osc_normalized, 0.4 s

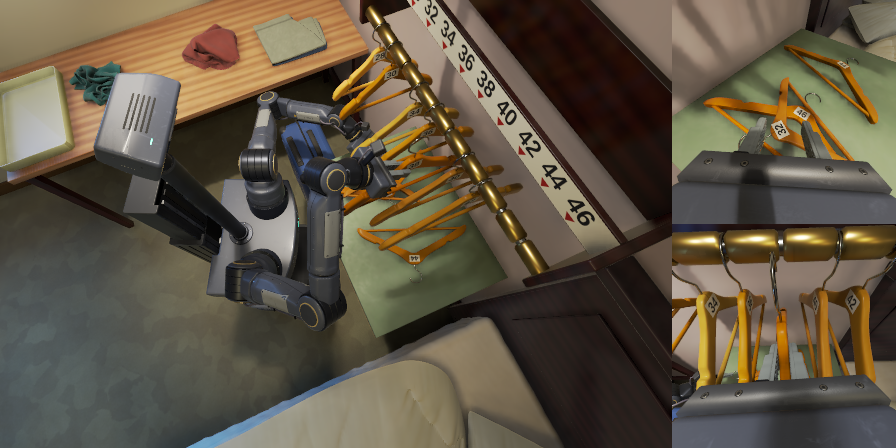R 508 36 1288, 77 36 -52, 45 -89 5, 14. L 481 320 847, 67 -46 -59, -56 -83 0, 50. Base. Camera 391 -331 1966, -5 32 -95, 100 3 -4

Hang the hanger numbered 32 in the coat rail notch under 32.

[0.097, 0.045, 0.161, 0.057, 0.013, -0.028, 1.00, 0.001, -0.001, -0.003, 0.000, 0.000, 0.000, 0.09, 0.000, 0.000, 0.000]
